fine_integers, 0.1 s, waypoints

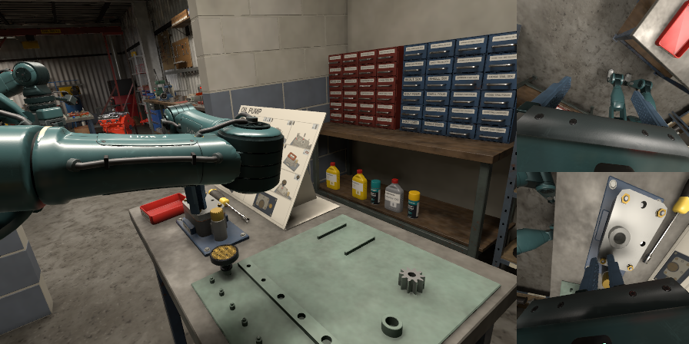R 435 -117 83, 0 0 -100, 99 15 0, 17. L 337 318 214, 0 0 -100, 0 -100 0, 110. Base. Camera 11 -631 376, 75 57 -33, 58 -81 -10
43517,-11741,8255,20453,23774,-11,1697,33679,31847,21360,31410,11,-18,11000,0,0,0

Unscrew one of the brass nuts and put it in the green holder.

43499,-11724,8246,20546,23702,-15,1697,33680,31854,21353,31410,12,-20,11000,-14,-10,6
